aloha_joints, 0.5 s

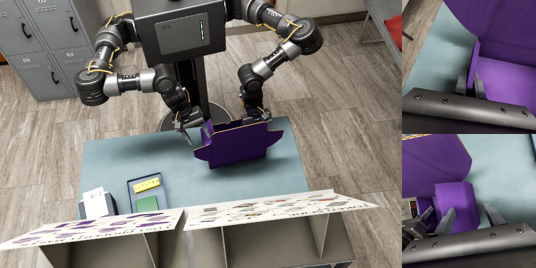R joints 104 19 -95 112 -69 -11 8, 541 -42 119, 38 27 -88, -2 -95 -30, 64. L joints 106 24 -120 117 -66 -28 -1, 564 199 30, 51 6 -86, -1 -100 -7, 12. Torso joints 679. Base. Camera 1301 -112 1279, -55 6 -83, 23 97 -8
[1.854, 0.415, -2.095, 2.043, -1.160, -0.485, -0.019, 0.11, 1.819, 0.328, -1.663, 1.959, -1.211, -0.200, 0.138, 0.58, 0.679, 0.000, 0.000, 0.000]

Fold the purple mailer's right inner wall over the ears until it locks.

[1.845, 0.383, -2.113, 2.035, -1.186, -0.513, 0.012, 0.07, 1.782, 0.207, -1.704, 1.877, -1.233, -0.241, 0.159, 0.54, 0.679, 0.000, 0.000, 0.000]
